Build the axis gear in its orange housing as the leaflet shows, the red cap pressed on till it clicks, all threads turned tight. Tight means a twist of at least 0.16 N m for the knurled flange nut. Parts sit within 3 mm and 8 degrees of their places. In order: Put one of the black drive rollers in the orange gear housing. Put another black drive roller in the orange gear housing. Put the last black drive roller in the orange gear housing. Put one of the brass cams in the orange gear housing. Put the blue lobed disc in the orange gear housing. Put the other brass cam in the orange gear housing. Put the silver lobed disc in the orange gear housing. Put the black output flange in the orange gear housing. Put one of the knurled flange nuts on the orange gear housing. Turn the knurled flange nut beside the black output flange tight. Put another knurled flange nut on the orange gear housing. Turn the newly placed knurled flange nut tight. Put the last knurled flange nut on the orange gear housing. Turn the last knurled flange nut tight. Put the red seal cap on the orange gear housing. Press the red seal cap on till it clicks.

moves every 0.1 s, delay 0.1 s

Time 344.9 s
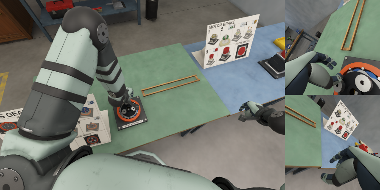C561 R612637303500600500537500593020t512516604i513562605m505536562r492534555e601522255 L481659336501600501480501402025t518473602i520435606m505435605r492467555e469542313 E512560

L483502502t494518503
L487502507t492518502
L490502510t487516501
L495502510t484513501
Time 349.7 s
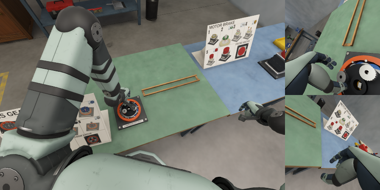C561 R612637303500600500537500593020t512516604i513562605m505536562r492534555e601522256 L477660337500600500480500402048t512495605i520435606m505435605r492467555e466543315 E512560

L510499510t498489500
L513499505t503488500
L514499498t508487500
L514499492t512489500
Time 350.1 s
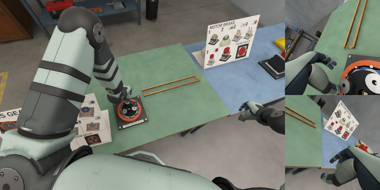C561 R612637303500600500537500593020t512516604i513562605m505536562r492534555e602522255 L481659340499600501479501402038t500486603i520435606m505435605r492467555e468543314 E512560

L511500487t514494501
L503501484t513502502
L495501485t511507502
L488501489t507510502
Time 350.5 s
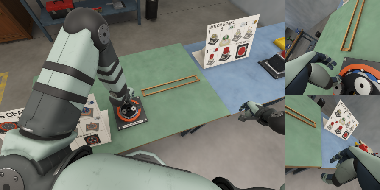C561 R612637303500600500537500593020t512516604i513562605m505536562r492534555e600522255 L482659335500600501479501402028t516476603i520435606m505435605r492467555e469543313 E512560

L485501495t503511501
L486500502t499508501
L489500508t497507500
L492500512t495504500
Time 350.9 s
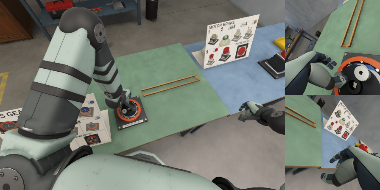C561 R612637303500600500537500593020t512516604i513562605m505536562r492534555e601522256 L478660335500600500480501402040t523488604i520435606m505435605r492467555e467543315 E512560

L497499514t494499500
L502499514t492494501
L507499512t491488501
L510500508t490483500
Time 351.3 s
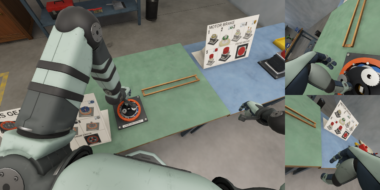C560 R612637303500600500537500593020t512516604i513562605m505536562r492534555e601522257 L479660339500600500480500402055t520503604i520435606m505435605r492467555e466543316 E512560

L511500504t490477500
L510499500t490473499
L505499495t490473498
L498500490t491479496
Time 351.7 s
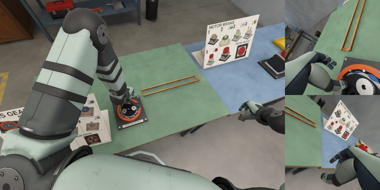C561 R612637303500600500537500593020t512516604i513562605m505536562r492534555e600522256 L483660337500600500480500402035t513483604i520435606m505435605r492467555e469543314 E512560

L492499489
L487499491t495495498
L485499495t494503500
Lt491508502
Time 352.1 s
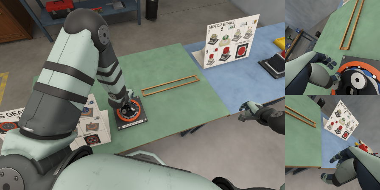C561 R612637303500600500537500593020t512516604i513562605m505536562r492534555e600522255 L481660334501600501480501402021t516468601i520435606m505435605r492467555e469543314 E512560

Lt488514503
Lt486517503
Lt485520502
Lt483522501
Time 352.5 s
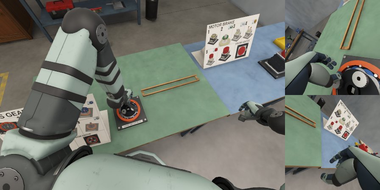C561 R611637303500600500537500593020t512516604i513562605m505536562r492534555e600522255 L480659334501600501480502402022t518470602i520435606m505435605r492467555e467543314 E512560

Lt482525501
Lt481526500
L491500498t481521498
L497496500t492506498
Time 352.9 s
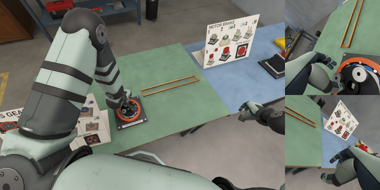C561 R612636303500600500537500593020t512516604i513562605m505536562r492534555e601522256 L479660334500600501480501402048t501496603i520435606m505435605r492467555e468543315 E512560

L500492500t508493501
L501490500t512489502
L501490499t511490502
L500491499
